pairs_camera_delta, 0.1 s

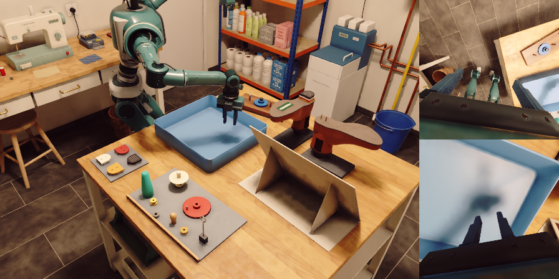R 90 -81 1572, 1 80 60, 96 17 -24, 34. L 96 -643 1885, 0 80 60, 20 58 -79, 110. Base. Camera 985, 0 -80 -60

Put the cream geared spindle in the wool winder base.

R: position x=-30 y=+28 z=-38 rotation rx=+0.0 ry=-2.0 rz=-1.5 | L: position x=+0 y=+0 z=+0 | base forward=+0 left=+0 turn_left=+0.0
